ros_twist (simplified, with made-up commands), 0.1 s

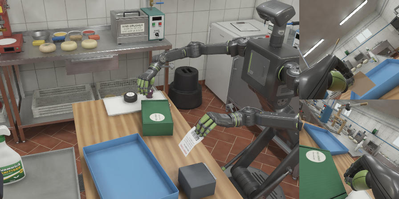R 657 -178 1000, 25 32 -91, 73 56 39, 0, tips 14 43 123, 21 52 125, 4 51 125, -13 59 121, -27 53 109. L 564 304 1060, 77 -1 -63, -63 0 -77, 0, tips 15 -40 123, 20 -51 124, 5 -50 125, -12 -45 120, -28 -49 109. Base. Camera 1040 1215 1786, -24 -83 -50, -96 27 1

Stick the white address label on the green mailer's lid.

right_twist: {linear: {x: -0.005, y: -0.001, z: 0.004}, angular: {x: 0.00, y: 0.00, z: 0.00}}
right_gripper: {position: 0.000}
right_thumb: {thumb_x: 0.000, thumb_y: 0.000, thumb_z: 0.000}
right_index: {index_x: 0.000, index_y: 0.000, index_z: 0.000}
right_middle: {middle_x: 0.000, middle_y: 0.000, middle_z: 0.000}
right_ring: {ring_x: 0.000, ring_y: 0.000, ring_z: 0.000}
right_little: {little_x: 0.000, little_y: 0.000, little_z: 0.000}
left_twist: {linear: {x: 0.031, y: -0.227, z: -0.008}, angular: {x: -0.01, y: -0.04, z: -0.11}}
left_gripper: {position: 0.000}
left_thumb: {thumb_x: 0.000, thumb_y: 0.000, thumb_z: 0.000}
left_index: {index_x: 0.000, index_y: 0.000, index_z: 0.000}
left_middle: {middle_x: 0.000, middle_y: 0.000, middle_z: 0.000}
left_ring: {ring_x: 0.000, ring_y: 0.000, ring_z: 0.000}
left_little: {little_x: 0.000, little_y: 0.000, little_z: 0.000}
cmd_vel: {linear: {x: 0.000, y: 0.000}, angular: {z: 0.00}}
